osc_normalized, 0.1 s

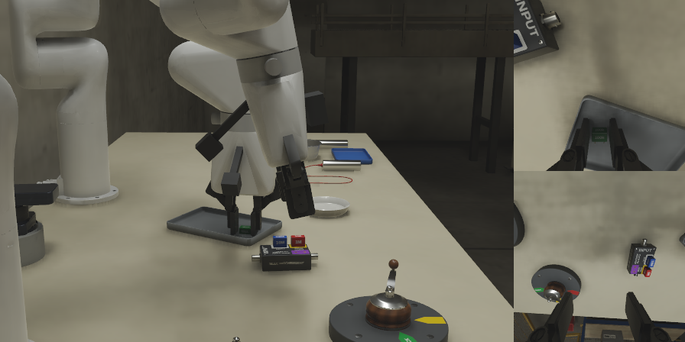R 404 -167 136, 20 0 -98, 1 100 0, 67. L 358 56 32, 0 0 -100, -96 29 0, 26. Camera 280 -922 349, 10 97 -23, 100 -10 0

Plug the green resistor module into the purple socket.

[0.000, 0.000, 0.000, 0.000, 0.000, 0.000, -0.50, 0.000, 0.000, 0.000, 0.000, 0.000, 0.000, 0.99]
